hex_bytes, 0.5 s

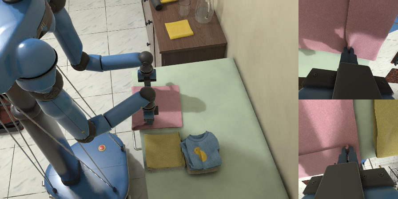R -60 1348 837, 0 100 0, 2 0 -100, 8. L -70 1348 1057, 0 100 0, -100 0 -3, 4. Base. Camera 2172, -4 81 58, 100 5 0

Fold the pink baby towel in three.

7FE89D8008018017F4A428007707FE8088017FCA99800800800
